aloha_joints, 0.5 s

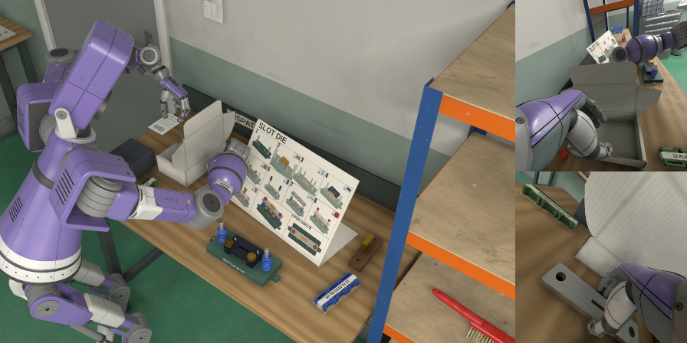R joints 79 10 -62 64 79 -67 -67, 526 72 19, 13 3 -99, -23 97 0, 52, tips 15 13 125, 24 82 126, 6 78 125, -10 40 66. L joints 101 74 -77 100 114 -65 -16, 454 268 197, -30 -20 -93, -73 68 9, 36, tips 15 -21 124, 24 -72 125, 7 -72 126, -10 -40 66. Torso joints 441. Base. Camera -131 -1273 1398, 38 64 -67, 85 -52 -1
[1.763, 1.293, -1.344, 1.743, 1.994, -1.139, -0.280, 0.38, 0.015, -0.021, 0.124, 0.024, -0.072, 0.125, 0.007, -0.072, 0.126, -0.010, -0.040, 0.066, 1.371, 0.170, -1.080, 1.118, 1.383, -1.163, -1.174, 0.54, 0.015, 0.013, 0.125, 0.024, 0.082, 0.126, 0.006, 0.078, 0.125, -0.010, 0.040, 0.066, 0.441, 0.000, 0.000, 0.000]

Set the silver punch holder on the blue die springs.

[1.763, 1.292, -1.344, 1.742, 1.994, -1.139, -0.281, 0.37, 0.015, -0.021, 0.124, 0.024, -0.072, 0.125, 0.007, -0.072, 0.126, -0.010, -0.040, 0.066, 1.368, 0.168, -1.079, 1.106, 1.383, -1.158, -1.184, 0.44, 0.015, 0.015, 0.125, 0.024, 0.073, 0.126, 0.006, 0.070, 0.125, -0.010, 0.040, 0.066, 0.441, 0.000, 0.000, 0.000]
